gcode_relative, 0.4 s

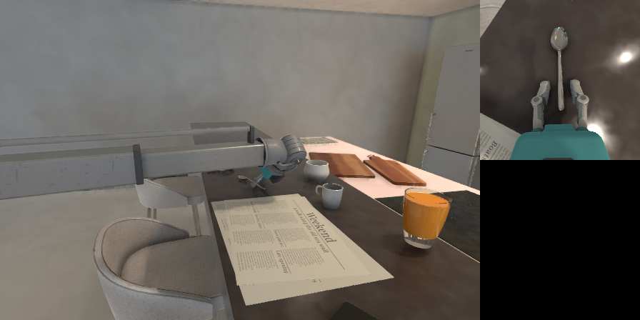R 410 958 14, -69 11 -72, 15 99 0, 32. Camera 933 260 339, -63 73 -27, 75 66 1

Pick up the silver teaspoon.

G91 G1 X-0.2 Y-0.3 Z0.1 A0.0 B0.0 C0.0 S0.6
